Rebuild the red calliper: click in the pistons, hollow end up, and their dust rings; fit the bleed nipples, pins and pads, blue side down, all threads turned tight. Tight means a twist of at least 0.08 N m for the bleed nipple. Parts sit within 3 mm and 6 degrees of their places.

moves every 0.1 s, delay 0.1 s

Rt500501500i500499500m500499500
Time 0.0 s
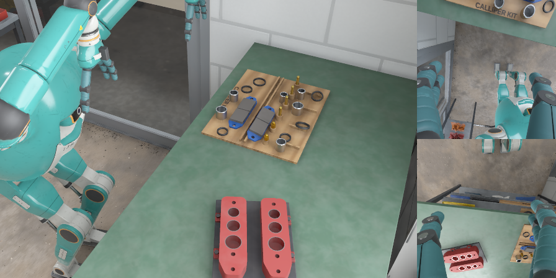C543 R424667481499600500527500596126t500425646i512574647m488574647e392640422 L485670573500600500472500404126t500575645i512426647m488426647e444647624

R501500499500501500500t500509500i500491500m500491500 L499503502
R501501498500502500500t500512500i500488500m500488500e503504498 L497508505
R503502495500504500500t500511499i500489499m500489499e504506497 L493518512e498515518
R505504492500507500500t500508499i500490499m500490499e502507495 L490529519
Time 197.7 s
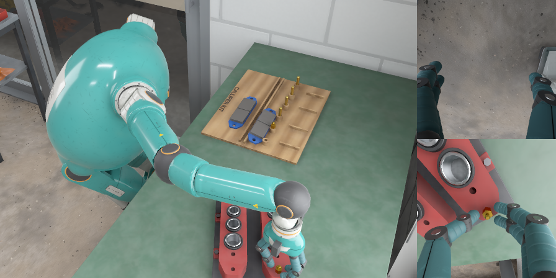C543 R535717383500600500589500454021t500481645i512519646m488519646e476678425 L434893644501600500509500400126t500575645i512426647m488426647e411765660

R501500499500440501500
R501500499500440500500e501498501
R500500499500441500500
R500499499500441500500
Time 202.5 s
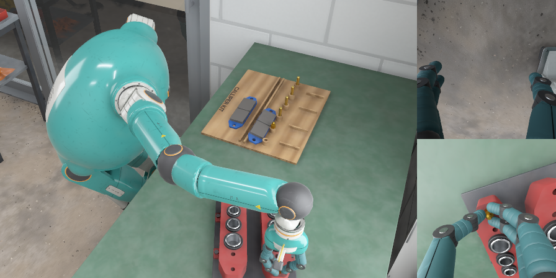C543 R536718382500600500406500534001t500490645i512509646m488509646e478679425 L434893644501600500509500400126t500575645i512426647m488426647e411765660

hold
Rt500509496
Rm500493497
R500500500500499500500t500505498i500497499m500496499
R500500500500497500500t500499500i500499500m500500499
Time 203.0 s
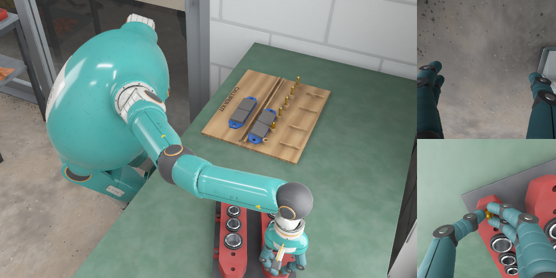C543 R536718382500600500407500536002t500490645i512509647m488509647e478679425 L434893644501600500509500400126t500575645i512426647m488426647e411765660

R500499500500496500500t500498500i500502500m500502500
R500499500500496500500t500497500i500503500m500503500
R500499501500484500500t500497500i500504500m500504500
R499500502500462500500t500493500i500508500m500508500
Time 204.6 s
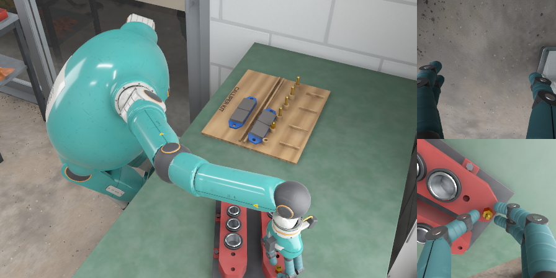C543 R535717383500600500564500423021t500481646i512519646m488519647e476677425 L434893644501600500509500400126t500575645i512426647m488426647e411765660

R500500499500440500500
R500500499500440501500
R500500499500440501500
R500500499500439500500
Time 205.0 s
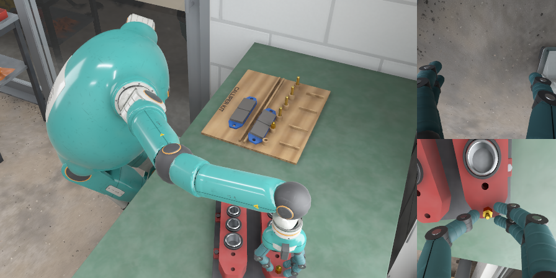C543 R535717382500600500599500490021t500481646i512519646m488519647e477678425 L434893644501600500509500400126t500575645i512426647m488426647e411765660

R500501499500439500500
R501500499500440500500
R502500499500440500500
R501500500500440500500
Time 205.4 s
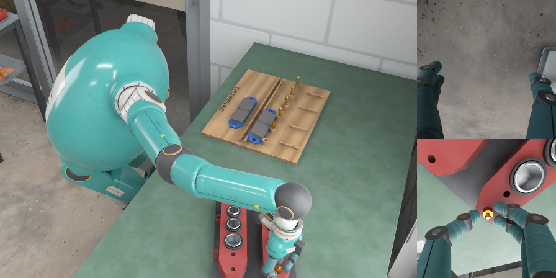C543 R535717382499600500570500571021t500481646i512519646m488519647e477679425 L434893644501600500509500400126t500575645i512426647m488426647e411765660

R500500500500440500500
R499500500500440500500
R498500499500440500500
R497500497500439500500
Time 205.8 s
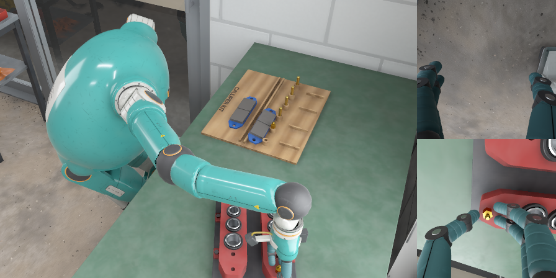C543 R535718382500600500479500598021t500481646i512519646m488519647e477679425 L434893644501600500509500400126t500575645i512426647m488426647e411765660

R497501497500453500500
R499501499500477500500
R500500500
R500500500500499500500
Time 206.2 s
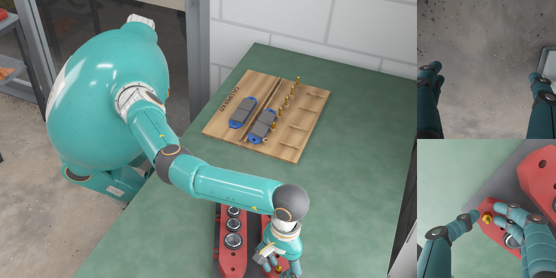C543 R534718381500600500431500573021t500481646i512519646m488519647e477678425 L434893644501600500509500400126t500575645i512426647m488426647e411765660

hold
R500500500
R500500500500501500500t500506500i500495500m500495500
R500500501500503500500
R500500500500503500500t500506500i500495500m500495500
R500499500500502500500t500506500i500495500m500495500
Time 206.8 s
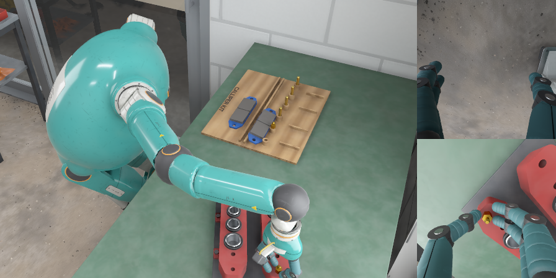C543 R534718381500600500432500574013t500485646i512515647m488516647e476678425 L434893644501600500509500400126t500575645i512426647m488426647e411765660

R500500500500502500500t500506500i500495500m500495500
Rt500501499i500495500m500500499
R500500500500501501500t500500499i500495500m500500499
R500500500500502501500i500495500
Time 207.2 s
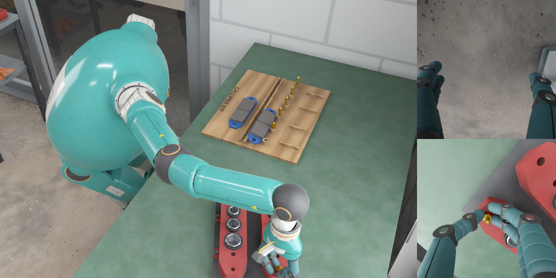C543 R534717381500600500434500575006t500488646i512510647m488514647e476678425 L434893644501600500509500400126t500575645i512426647m488426647e411765660

Rt500502499i500500499m500498499
R499500500500501499500t500509497i500496498m500493498
R499500501500510499500t500515494i500492496m500488496
R499500502500527500500t500519491i500489495m500485494
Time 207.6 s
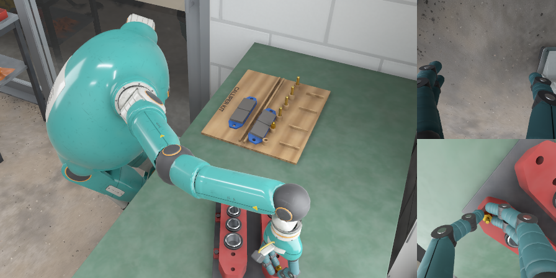C543 R534718381500600500436500577004t500489646i512506646m488514647e477678425 L434893644501600500509500400126t500575645i512426647m488426647e411765660

R499499503500539500500t500517491
R498499503500543500500t500517491i500494497m500485494
R499499504500543500500
R500499504500543500500m500484494
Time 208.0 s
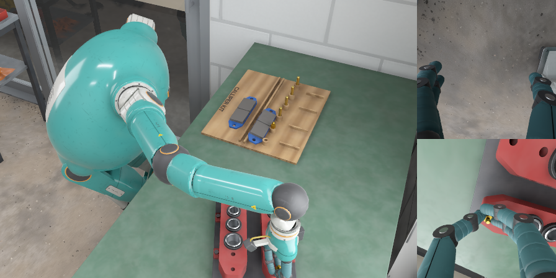C543 R533718382500600499480500598000t500491645i512499643m488513646e475678424 L434893644501600500509500400126t500575645i512426647m488426647e411765660

R500499504501543500500i500496498
R501499504501543499500
R501499504500543499500
R502499504500543500500
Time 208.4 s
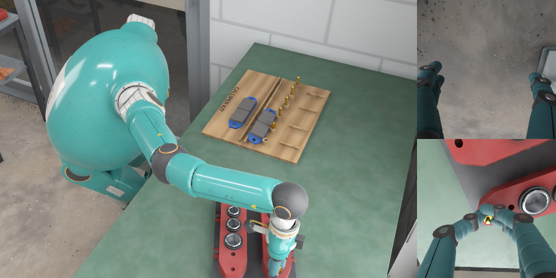C543 R533718383500600500542500591000t500491645i512499643m488513647e474677424 L434893644501600500509500400126t500575645i512426647m488426647e411765660

R503499503500543500500
R503499503500543500500
R503499503500543499500
R504499502500543499500
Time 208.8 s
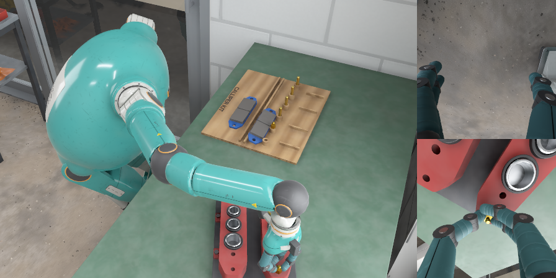C543 R534718384499600500583501555000t500491645i512499643m488513647e474677424 L434893644501600500509500400126t500575645i512426647m488426647e411765660

R504499501500543500500
R504499501500543500500
R504499500500543499500
R504499500500543499500
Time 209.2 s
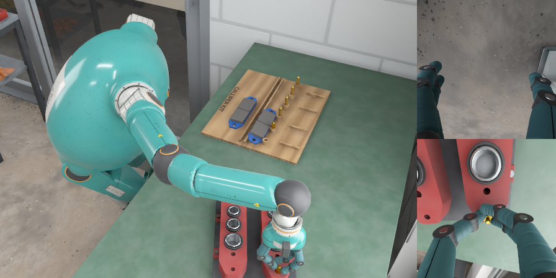C543 R535718384499600500600501495000t500491645i512499643m488513647e476678425 L434893644501600500509500400126t500575645i512426647m488426647e411765660

R504499499500543499500
R504499499500543500500
R503499499500534500500
R502499499500517499500
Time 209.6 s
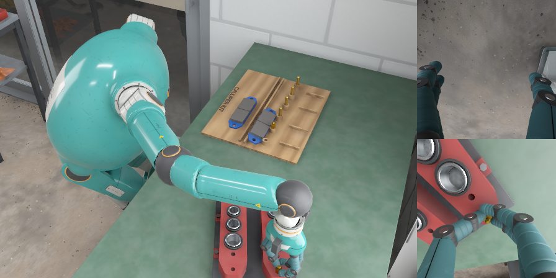C543 R536718384500600500578500437000t500491645i512499642m488513647e477680425 L434893644501600500509500400126t500575645i512426647m488426647e411765660

hold
hold
R501499499500507500500t500518491i500495497m500483492
R501499499500514500500t500519490i500494497m500482491
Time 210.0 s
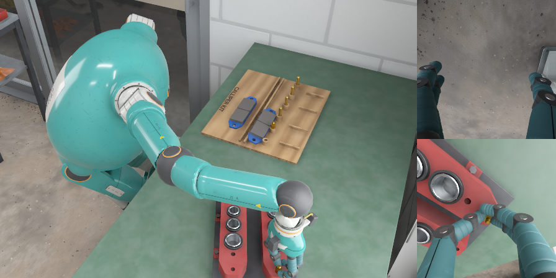C543 R536718384500600501561500421000t500491645i512499642m488513647e477680425 L434893644501600500509500400126t500575645i512426647m488426647e411765660

R501499499500517500500e499497502
R501499499500517500500m500481492
R501499499500517500500
R501499499499517500500
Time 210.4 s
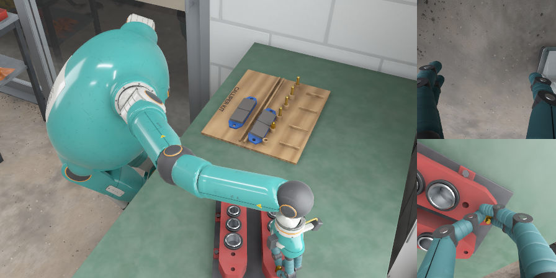C543 R536718384500600501542501409000t500491645i512498642m488513647e478679425 L434893644501600500509500400126t500575645i512426647m488426647e411765660

R501499499499517499500
R501499498500517499500
R501499498500517500500
R500499498500516500500
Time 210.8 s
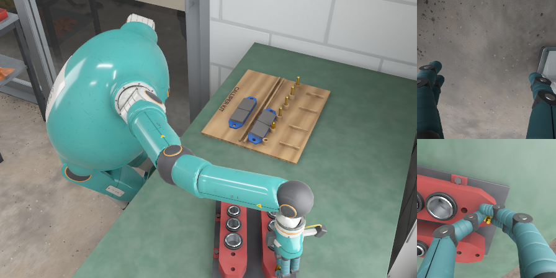C543 R537718383501600500518500402000t500491645i512498642m488514647e478679425 L434893644501600500509500400126t500575645i512426647m488426647e411765660

R500499499500512500500
R500499499500508500500
R500500500500498500500
hold
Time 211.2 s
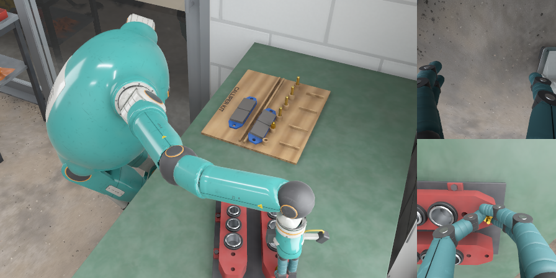C543 R537718383500600500502500400000t500491645i512498642m488514647e479680425 L434893644501600500509500400126t500575645i512426647m488426647e411765660

Rm500479490
hold
hold
R499500499500505500500
R500500499500509501500
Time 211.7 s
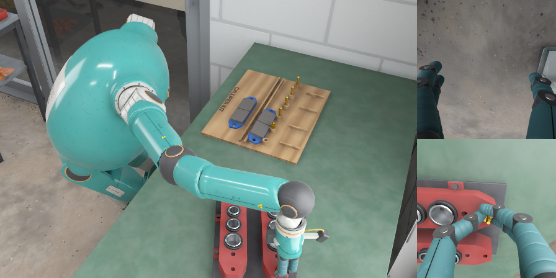C543 R537718383500600500505500400000t500491645i512498642m488514647e479680425 L434893644501600500509500400126t500575645i512426647m488426647e411765660

R500500499500511501500
R499500499500510500500
R499500499500507500500
hold
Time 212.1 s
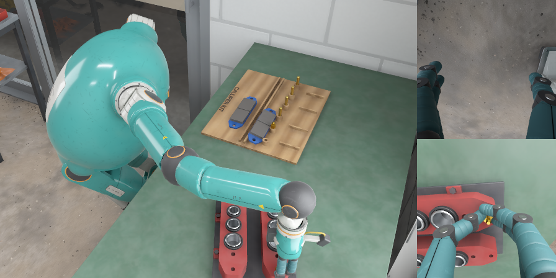C543 R537718383500600500491500400000t500491645i512498642m488514647e480680426 L434893644501600500509500400126t500575645i512426647m488426647e411765660

hold
hold
R498500500500506500500t500518491
R498500499500512500500
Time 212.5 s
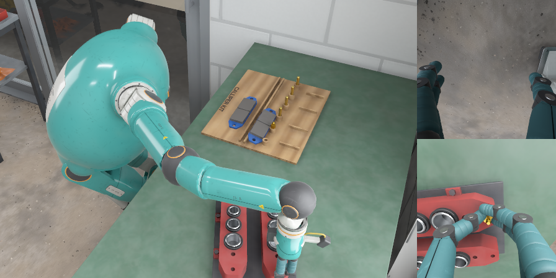C543 R537718383500600500489500401000t500491645i512498642m488514647e480680426 L434893644501600500509500400126t500575645i512426647m488426647e411765660

R498500499500509500500
hold
hold
R497498501500497501500t500512495i500495498m500483493
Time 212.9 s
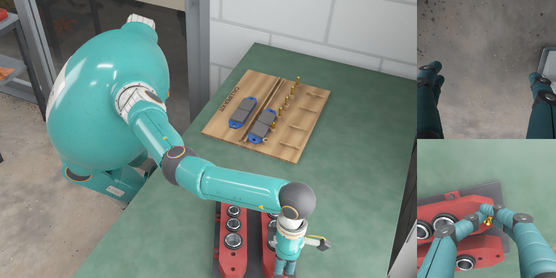C543 R538718382501600500478500402000t500493644i512498642m488514647e480680426 L434893644501600500509500400126t500575645i512426647m488426647e411765660

R497497501500494501500t500504498i500498499m500494498
R497495501t500499500i500501500m500501500
R497494500t500498500i500502500m500502500
R498494500t500498499i500503500m500503499
